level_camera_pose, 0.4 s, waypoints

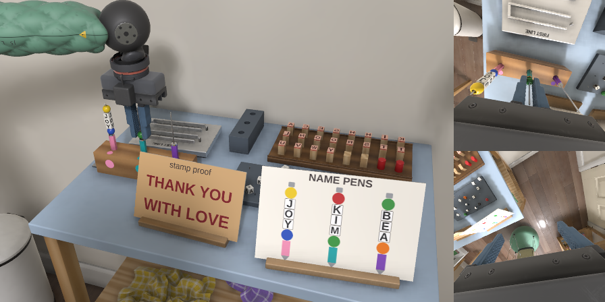R 355 225 443, 0 100 0, 85 0 -52, 110. L -185 448 785, 0 100 0, 95 0 -33, 13. Camera 553, -2 54 84, 100 3 0
R589556361500600500585500448110 L454612446500600500595500467013

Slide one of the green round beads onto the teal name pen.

L454613446500600500594500467000
